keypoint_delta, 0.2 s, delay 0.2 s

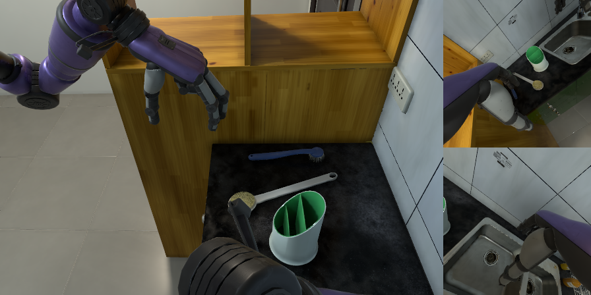R 151 598 148, 0 100 0, 100 0 -5, 168, tips 26 -18 216, 37 182 218, 7 183 219, -22 184 213, -49 181 180. L -129 552 711, -2 100 1, -99 -2 13, 136, tips 26 1 220, 41 -160 219, 11 -163 219, -17 -70 115, -37 -68 104. Camera 1637, -4 68 73, 100 5 0

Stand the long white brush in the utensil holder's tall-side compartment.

R500500500500500500500501500 L561553448536503526473498470t500488498i500512500m500513500r500500500l500500500
